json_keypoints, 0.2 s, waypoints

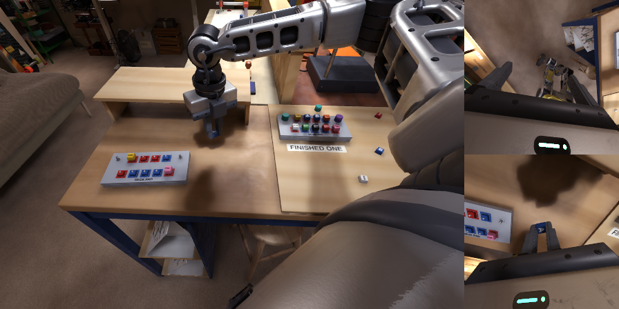R 452 -225 84, 0 0 -100, -7 -100 0, 17. L 291 340 315, 0 0 -100, 30 -96 0, 110. Base. Head -34 49. Camera 105 -44 435, 55 -37 -75, -56 -83 0
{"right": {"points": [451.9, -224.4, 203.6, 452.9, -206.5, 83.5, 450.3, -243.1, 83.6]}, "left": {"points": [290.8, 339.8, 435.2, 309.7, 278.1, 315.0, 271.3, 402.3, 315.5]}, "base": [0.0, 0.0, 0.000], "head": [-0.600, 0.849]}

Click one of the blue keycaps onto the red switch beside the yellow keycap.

{"right": {"points": [471.3, -176.6, 203.7, 468.7, -163.0, 83.7, 474.3, -190.2, 83.7]}, "left": {"points": [290.8, 339.9, 435.2, 309.7, 278.1, 315.0, 271.3, 402.3, 315.4]}}
